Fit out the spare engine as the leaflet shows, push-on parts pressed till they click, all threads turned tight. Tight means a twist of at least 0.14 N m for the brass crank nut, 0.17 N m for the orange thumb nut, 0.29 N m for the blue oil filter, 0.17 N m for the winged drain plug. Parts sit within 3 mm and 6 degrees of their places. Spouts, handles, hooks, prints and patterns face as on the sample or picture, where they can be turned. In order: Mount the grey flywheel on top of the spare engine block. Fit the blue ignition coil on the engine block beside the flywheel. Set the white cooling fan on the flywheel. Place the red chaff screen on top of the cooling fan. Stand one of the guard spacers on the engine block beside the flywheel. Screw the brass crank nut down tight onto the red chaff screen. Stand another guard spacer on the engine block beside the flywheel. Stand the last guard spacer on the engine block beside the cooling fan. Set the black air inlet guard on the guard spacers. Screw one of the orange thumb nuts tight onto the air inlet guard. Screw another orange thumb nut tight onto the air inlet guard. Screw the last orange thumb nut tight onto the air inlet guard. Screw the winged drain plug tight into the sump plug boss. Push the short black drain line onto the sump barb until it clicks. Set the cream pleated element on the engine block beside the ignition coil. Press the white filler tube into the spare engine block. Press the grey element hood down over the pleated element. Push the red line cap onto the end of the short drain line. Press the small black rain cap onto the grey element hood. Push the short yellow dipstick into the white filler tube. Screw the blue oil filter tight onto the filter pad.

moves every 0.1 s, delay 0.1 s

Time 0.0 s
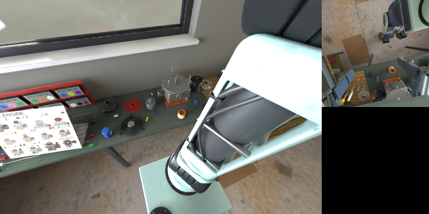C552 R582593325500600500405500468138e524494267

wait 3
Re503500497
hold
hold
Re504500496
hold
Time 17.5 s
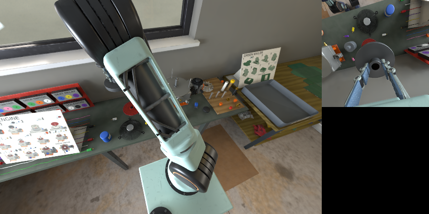C552 R432604385495599516404500471041e477513299

B499474500
B498471500
B498468500
B498465500
B498464500
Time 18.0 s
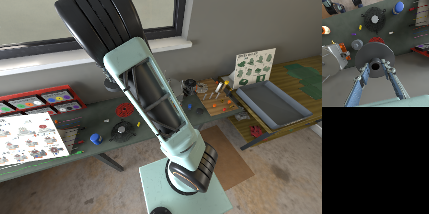C552 R432604385495599516404500471041e476513299

B498464500
R500497499 B498464500
B498465500
B498466500
B499468500
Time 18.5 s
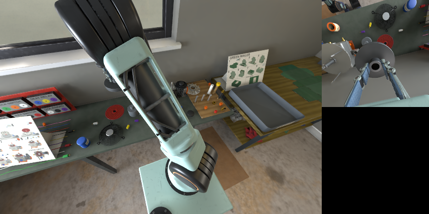C552 R432604385495599516404500471041e476513299

B499472500
B499476500
B499480500
B499484500
B499489500
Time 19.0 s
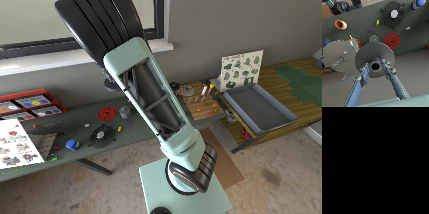C552 R432604385495599516404500471041e477513299

B499494500
hold
hold
hold
hold
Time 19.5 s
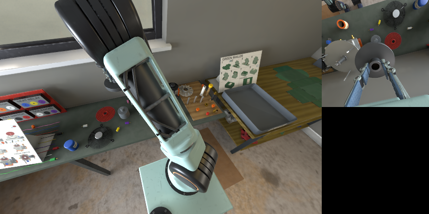C552 R432604385495599516404500471041e478513300

hold
R506497501
R513497502
R524496506
R534496509
R544496512
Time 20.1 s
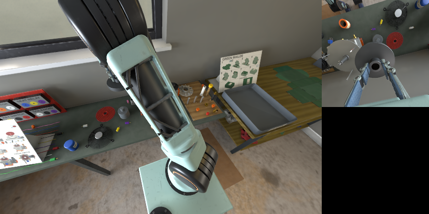C552 R437604386495599516404500471041e481511300

R549496512
R550496513
R550497513
R548497512
R543498511
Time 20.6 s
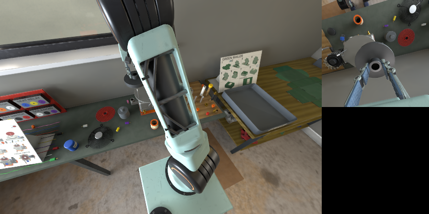C552 R463604393494599516404499471041e491507302

R533505508
R521511505
R509511501
R503507500
R500502499
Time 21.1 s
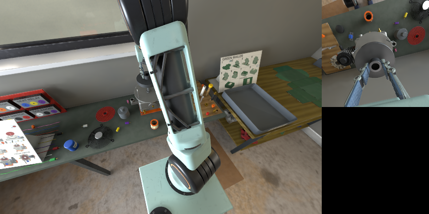C552 R478609397495599516404499471041e496507305

hold
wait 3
R500497500
hold
R500499499
R500502499501500500500
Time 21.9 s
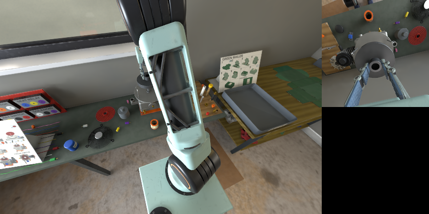C552 R478610397495599516404500471041e495508306

R500503499
R500503499
R500502499
R500502499
R500502499
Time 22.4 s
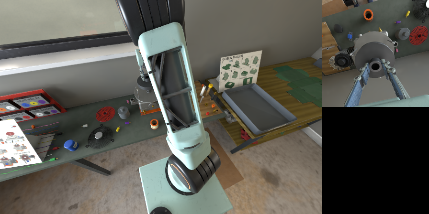C552 R478613397495598517404500471041e495508306

R500503499
R500503499
R500502499
R500502500
R500503500
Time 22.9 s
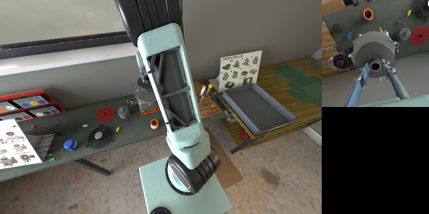C552 R478616397495598517404500471041e494509307

R500503499e496502500
hold
R500497499
hold
hold
R500501499
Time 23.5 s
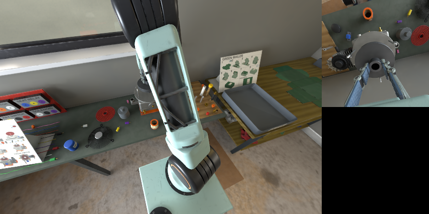C552 R477618397495598517404500471041e493510308

R500506499
R500514499
R500520500
R500521500
R500517499
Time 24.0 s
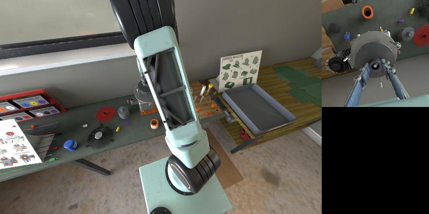C552 R478625397495598517404500471041e492512310

R500511499
R500505499
R500501499
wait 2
R500497500
hold
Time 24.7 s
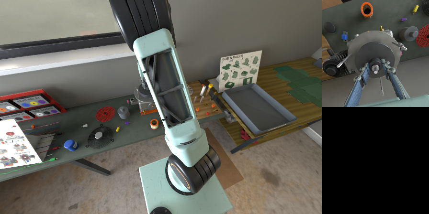C552 R477631398495598517404500471041e491514313

hold
hold
R500497499
hold
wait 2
R500500500500500500515
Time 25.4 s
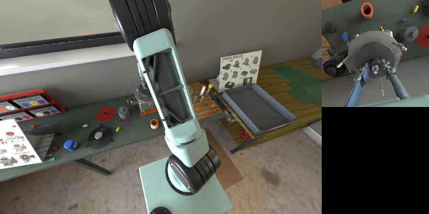C552 R477631397495598517404500471041e491514313

hold
hold
hold
hold
hold
R500496500
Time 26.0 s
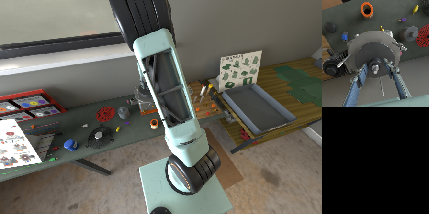C552 R477631398495598517404500471056e491514313

R500489500500501500493
R500475500
R503464499500502501500
R516464494498505501500
R531474487496507500500
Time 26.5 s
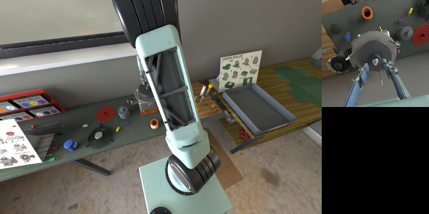C552 R479619397494598517403499474049e493510309

R543485484496508500500
R550492481496509500500
R552496480496509500500
R550497481496509500500
R550498481496509500500
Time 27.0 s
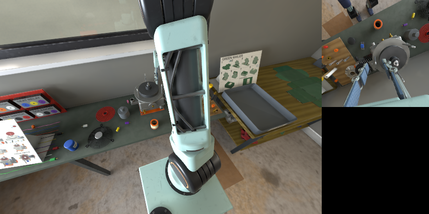C552 R503612387496599511401497490049e503504302

R548502481496509499500
R534521487496508499500
R517542494497507499500
R506553498497506499500e487517530
R501554500498505499500
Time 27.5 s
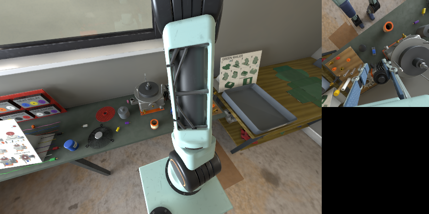C552 R521624380498600505400497505049e508504304

R500555500498505499500
R500554500498505499500
R500553500499505499500
R500550500499505500500
R500542500499503500500
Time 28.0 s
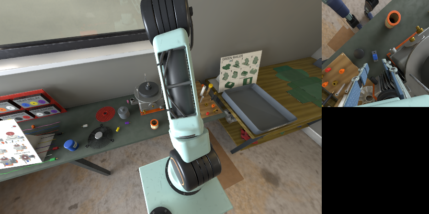C552 R521653380500600501401499515049e502517323

R500533500500502500500
R499522500
R500513500
R500506500
hold
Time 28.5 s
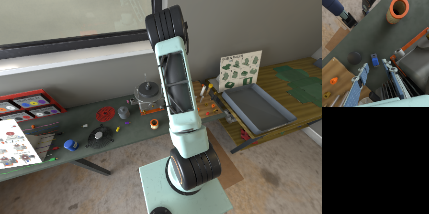C552 R521667380499600500402499518049e503526332

hold
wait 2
R500504501
R500509501499500500500
R500515501
R500518501
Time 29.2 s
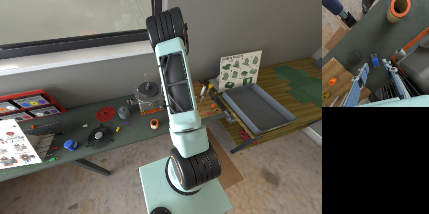C552 R521669381499600500402499518049e503527334

R501515501
R501510500
R500505500
hold
hold
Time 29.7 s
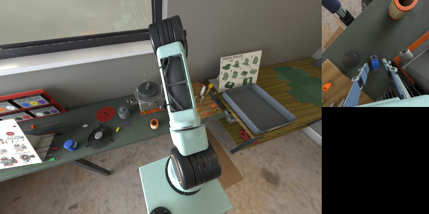C552 R521676381499600500402499518049e504532337

hold
R500500500500500499460
R500500500500500499460
R499500500500500500460
R500500500500500500463
hold
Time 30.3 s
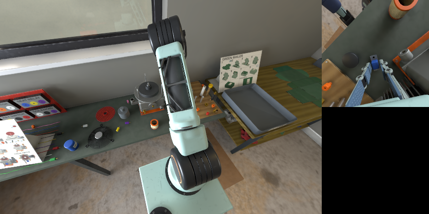C552 R521676381500600500402500518023e503532337

hold
hold
hold
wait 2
R500494500
R500486500
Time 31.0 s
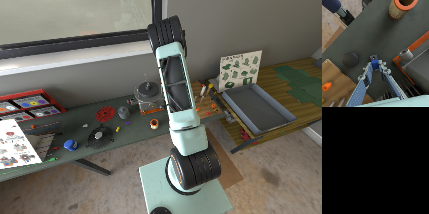C552 R521676381500600500402500518022e503532337

R500474500500499500500
R500462500500497500500e495478480
R500453500500495500500e496474474
R500448499499494500500e499473472
R500447499499494500500e501474471
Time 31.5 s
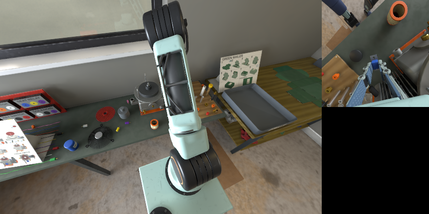C552 R521660381500600500401500514022e502522328

R500447501500494500500
R500447500500494500500
R500448501499494500500
R497449505499493500500
R491455512499492500500
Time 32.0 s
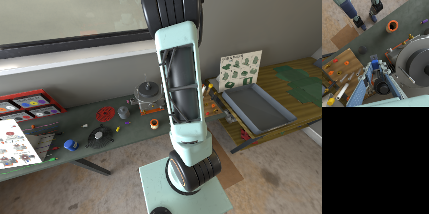C552 R521631381500600500400500502022e504509312

R482469525500491500500
R473483537500490500500
R469489543500489500500
R470492541500489500500
R477505532501490501500
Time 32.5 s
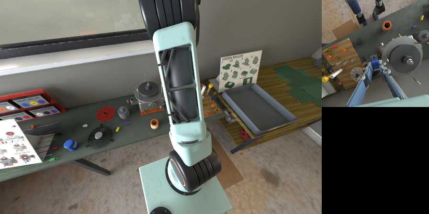C552 R511615396500600499401500484022e502512316

R485521521501492501500e491518519
R492529510501495500500
R497529504501497500500
R500521500
R501512500
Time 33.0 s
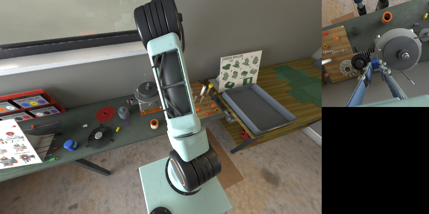C552 R503625406500600499404500471022e498521326

R500505500
R500502499
hold
hold
R500500500
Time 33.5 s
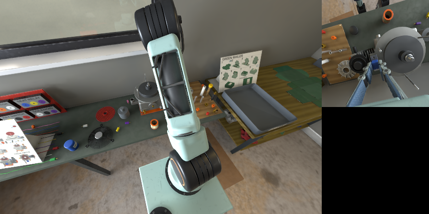C552 R503628406500600499404500471022e498522327

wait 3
R500501500
R500503500500499500500
R501505501
R501505501
R500505500
